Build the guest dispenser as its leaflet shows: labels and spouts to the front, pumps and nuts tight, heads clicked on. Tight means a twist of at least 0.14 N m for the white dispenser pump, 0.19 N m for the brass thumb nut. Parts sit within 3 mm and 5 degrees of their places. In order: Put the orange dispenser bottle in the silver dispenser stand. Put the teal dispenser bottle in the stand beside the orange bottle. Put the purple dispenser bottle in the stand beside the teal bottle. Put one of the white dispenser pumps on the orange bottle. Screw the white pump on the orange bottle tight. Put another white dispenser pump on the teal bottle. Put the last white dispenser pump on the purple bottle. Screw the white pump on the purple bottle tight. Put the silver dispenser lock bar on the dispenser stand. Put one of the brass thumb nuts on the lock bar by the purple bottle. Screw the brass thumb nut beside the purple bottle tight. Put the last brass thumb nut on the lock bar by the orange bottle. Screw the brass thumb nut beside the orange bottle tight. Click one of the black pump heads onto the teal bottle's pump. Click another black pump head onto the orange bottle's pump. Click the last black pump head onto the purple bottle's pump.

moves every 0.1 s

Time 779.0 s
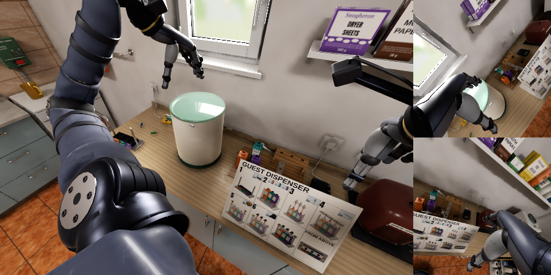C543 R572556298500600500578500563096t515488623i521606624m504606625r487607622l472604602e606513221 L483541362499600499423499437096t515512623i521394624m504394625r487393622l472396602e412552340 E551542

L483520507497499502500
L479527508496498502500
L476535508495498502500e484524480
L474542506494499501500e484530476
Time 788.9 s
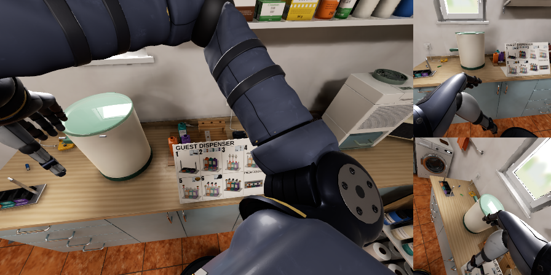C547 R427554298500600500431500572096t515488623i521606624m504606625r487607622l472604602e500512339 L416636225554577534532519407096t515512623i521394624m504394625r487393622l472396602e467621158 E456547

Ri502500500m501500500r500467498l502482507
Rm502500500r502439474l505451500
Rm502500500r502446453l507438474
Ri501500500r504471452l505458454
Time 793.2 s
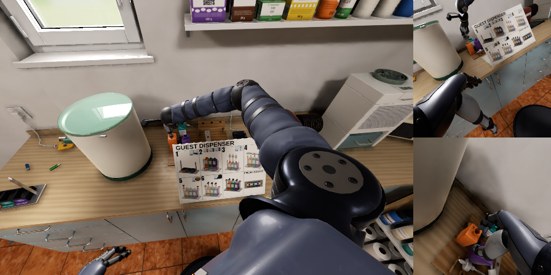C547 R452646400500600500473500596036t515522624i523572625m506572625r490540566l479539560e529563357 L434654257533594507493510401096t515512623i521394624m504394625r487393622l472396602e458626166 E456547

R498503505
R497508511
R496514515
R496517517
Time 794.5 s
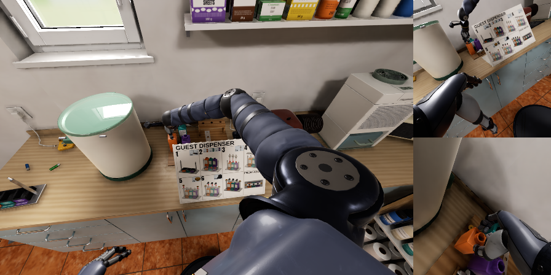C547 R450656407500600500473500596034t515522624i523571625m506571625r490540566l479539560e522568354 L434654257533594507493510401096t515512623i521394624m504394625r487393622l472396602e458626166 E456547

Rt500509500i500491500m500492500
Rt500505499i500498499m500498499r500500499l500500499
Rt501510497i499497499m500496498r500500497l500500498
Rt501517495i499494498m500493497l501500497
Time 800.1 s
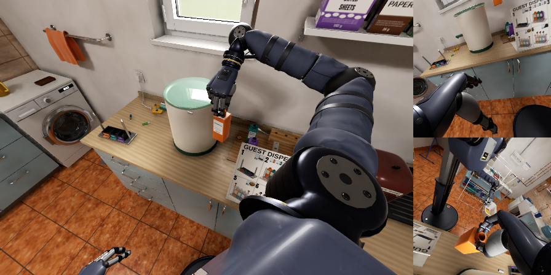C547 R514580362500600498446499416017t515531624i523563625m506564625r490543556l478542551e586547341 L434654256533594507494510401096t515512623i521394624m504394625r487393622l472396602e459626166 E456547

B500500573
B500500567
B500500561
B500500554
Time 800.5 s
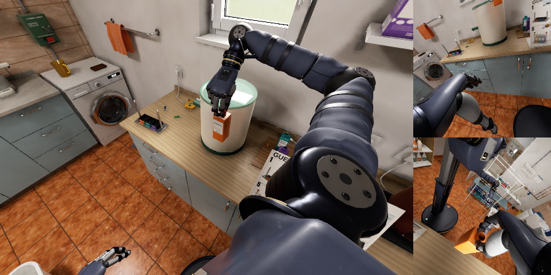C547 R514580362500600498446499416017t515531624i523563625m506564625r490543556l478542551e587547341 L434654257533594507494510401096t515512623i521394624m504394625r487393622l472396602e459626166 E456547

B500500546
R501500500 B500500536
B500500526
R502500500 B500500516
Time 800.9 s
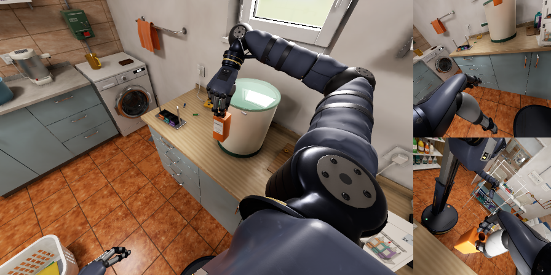C547 R514580362500600499446499416017t515531624i523563625m506564625r490543556l478542551e587547341 L434654257533594507494510401096t515512623i521394624m504394625r487393622l472396602e459626166 E456547

L501500501500501500500
B504500501
B512500499
R499500501 B520500499
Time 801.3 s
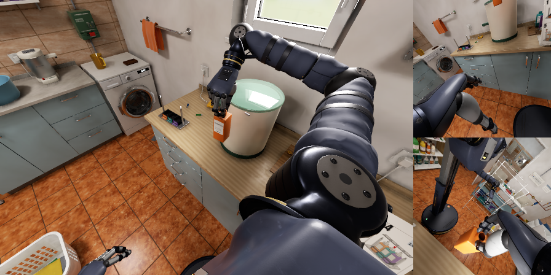C547 R514580362500600499446499416017t515531624i523563625m506564625r490543556l478542551e585547342 L434653257533594508493510401096t515512623i521394624m504394625r487393622l472396602e457626167 E456547

B527500500
B534500500
B541500500
B547500500
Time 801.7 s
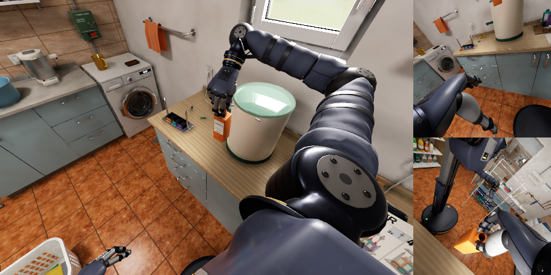C547 R514580362500600499446499416017t515531624i523563625m506564625r490543556l478542551e587547341 L434654257533594507493510401096t515512623i521394624m504394625r487393622l472396602e458626167 E456547

B552500501
B557500501
B562500501
B566500501
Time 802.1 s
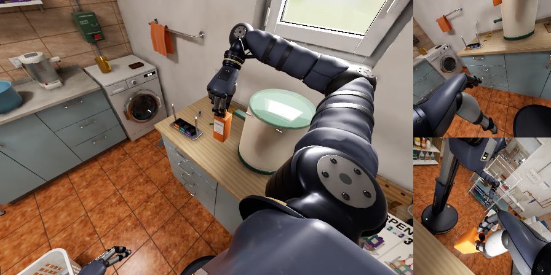C547 R514580362500600499446499416017t515531624i523563625m506564625r490543556l478542551e586547342 L434654257533594507493510401096t515512623i521394624m504394625r487393622l472396602e458626167 E456547

B568500501
B570500501
B571500501
B571500501
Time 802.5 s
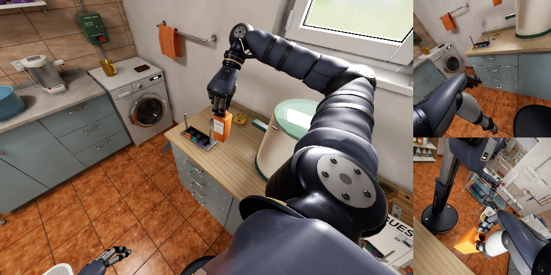C547 R514580362500600499446499416017t515531624i523563625m506564625r490543556l478542551e584547344 L434654257533594507493510401096t515512623i521394624m504394625r487393622l472396602e455626169 E456547

B570500501
B568500501
B566500501
B563500500
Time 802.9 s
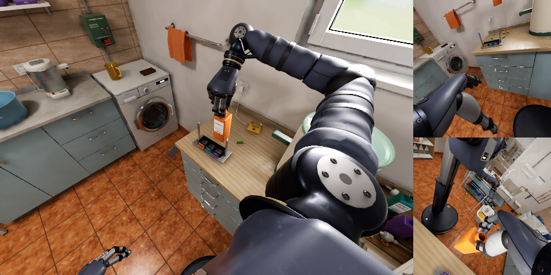C547 R514580362500600498446499416017t515531624i523563625m506564625r490543556l478542551e587547341 L434654257533594507493510401096t515512623i521394624m504394625r487393622l472396602e458626166 E456547

B559500500
B554500501
B549500501
B543500500
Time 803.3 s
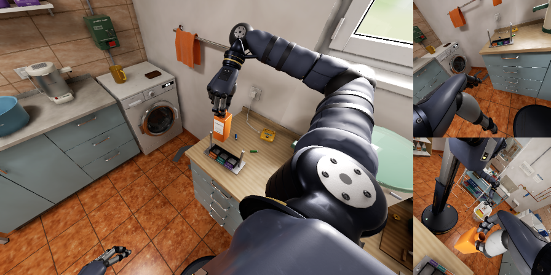C547 R514580361500600498446499416017t515531624i523563625m506564625r490543556l478542551e587547341 L435654257533594507493510401096t515512623i521394624m504394625r487393622l472396602e458626166 E456547

B536500500
B529500501
B521500501
B514500500
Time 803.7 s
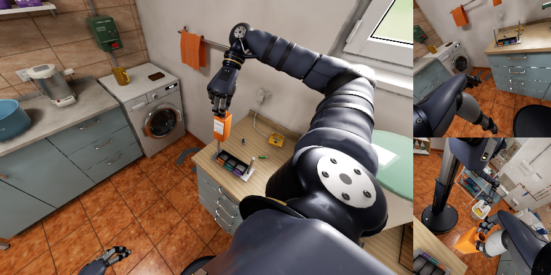C547 R514580361500600498446499416017t515531624i523563625m506564625r490543556l478542551e587547341 L435654257533594507493510401096t515512623i521394624m504394625r487393622l472396602e458626166 E456547

hold
hold
hold
hold
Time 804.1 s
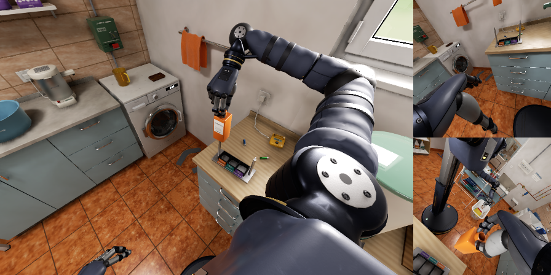C547 R514580362500600499446499416017t515531624i523563625m506564625r490543556l478542551e586547341 L434654257533594507493510401096t515512623i521394624m504394625r487393622l472396602e458626166 E456547

hold
hold
R503508508
R508516516
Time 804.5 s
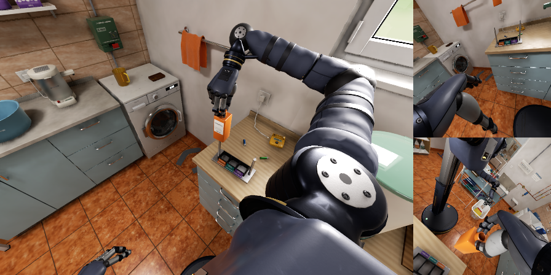C547 R515581363500600499446499416017t515531624i523563625m506564625r490543556l478542551e587547341 L434654257533594507493510401096t515512623i521394624m504394625r487393622l472396602e458626166 E456547

R511525524500501500500
R513532530
R515540534500502499500
R515545535
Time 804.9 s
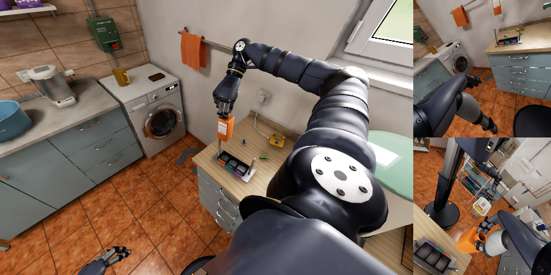C547 R520595375500600498444498417017t515531624i523563625m506564625r490543556l478542551e584549343 L434654257533594507493510401096t515512623i521394624m504394625r487393622l472396602e458626166 E456547

R512542530501502499500
R510536523
R507527516502501500500
R504519510
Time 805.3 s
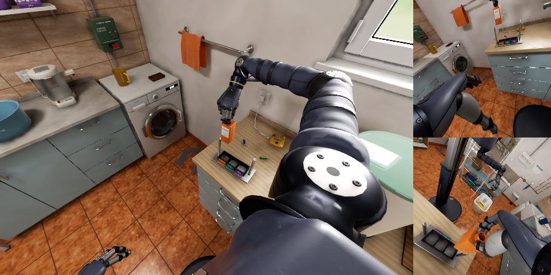C547 R525611386501600499442499419017t515531624i523563625m506564625r490543556l478542551e579552346 L434654257533594507493510401096t515512623i521394624m504394625r487393622l472396602e458626166 E456547

R502510505
hold
Rt502515495i500494498m499491496
hold
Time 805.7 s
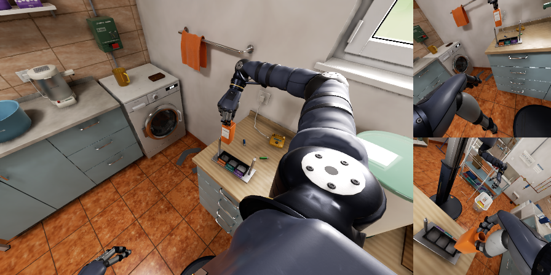C547 R525614388501600499442500419017t515531624i524563625m506564625r490543556l478542551e578553347 L434654257533594507493510401096t515512623i521394624m504394625r487393622l472396602e458626166 E456547

hold
hold
hold
R502506498
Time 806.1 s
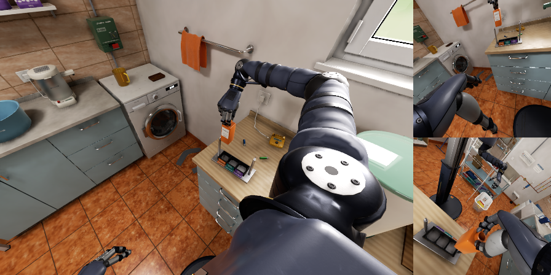C547 R525614388501600499442500419017t516532624i525563625m506564624r490543556l478542551e578553347 L434654257533594507493510401096t515512623i521394624m504394625r487393622l472396602e458626166 E456547

R504513497500499501500
R503520498
R502526500
R500531500e492505505
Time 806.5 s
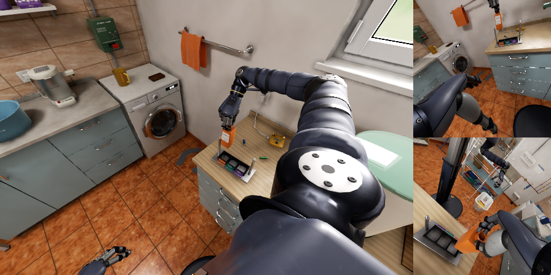C547 R527622387500600499443499418017t516532624i525563625m506564624r490543556l478542551e578555347 L434654257533594507493510401096t515512623i521394624m504394625r487393622l472396602e458626166 E456547

R499535500e491506504
R500536500e489509506
R500537499
R500535500
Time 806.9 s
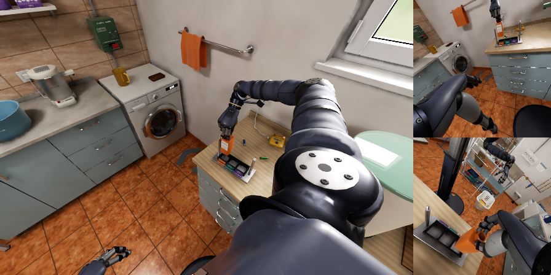C547 R526638387500600499443499418017t516532624i525563625m506564624r490543556l478542551e573558349 L434654257533594507493510401096t515512623i521394624m504394625r487393622l472396602e458626166 E456547

R500533500
R500529499
R500524499
R501518500
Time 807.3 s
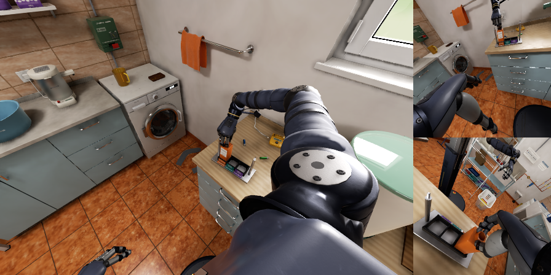C547 R526651387500600499443499418017t516532624i525563625m506564624r490543556l478542551e568564350 L434654257533594507493510401096t515512623i521394624m504394625r487393622l472396602e458626166 E456547

R500513500
R500507500
hold
Rt501514496m500493498
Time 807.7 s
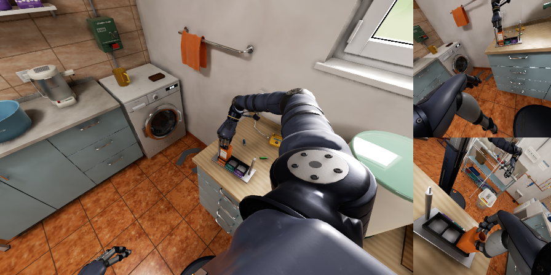C547 R527655387500600500442500418017t516531624i524563625m506563624r490543556l478542551e567566351 L434654257533594507493510401096t515512623i521394624m504394625r487393622l472396602e458626167 E456547

hold
R500500501
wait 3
R500500500
hold
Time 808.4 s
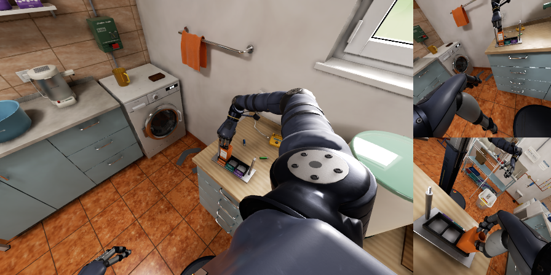C547 R527654387500600500443500418017t516531624i525563625m506564625r490543556l478542551e566566351 L434654257533594507493510401096t515512623i521394624m504394625r487393622l472396602e458626166 E456547

hold
hold
hold
R500500500
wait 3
Rt500508498i499496499m500496498
Rt500501500i500499500m500499500
Rt500499500i500501500m500501500
Rt500498500i500503500m500503500
Rt500497500i500504500m500504500
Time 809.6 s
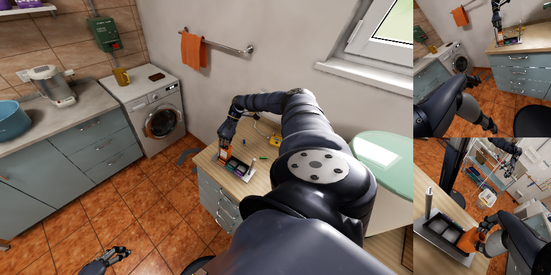C547 R527654387500600500443500418021t516529624i525564625m506566625r490543556l478542551e567566351 L434654257533594507493510401096t515512623i521394624m504394625r487393622l472396602e458626166 E456547

Rt500492500i500507500m500507500r500499502l500499501
Rt500492500i500507500r500498504
Ri499505500m500504500r500496505l501498505
Rr500499506l501499503
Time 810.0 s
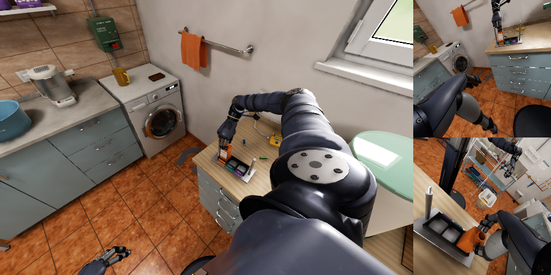C547 R527655387500600500443500418036t515521624i524572625m506572625r490541560l478540553e567566351 L434654257533594507493510401096t515512623i521394624m504394625r487393622l472396602e458626166 E456547

Rr500500504
Rr500501503l500500502
Rr500500502
Rr500500502
Rl500500502
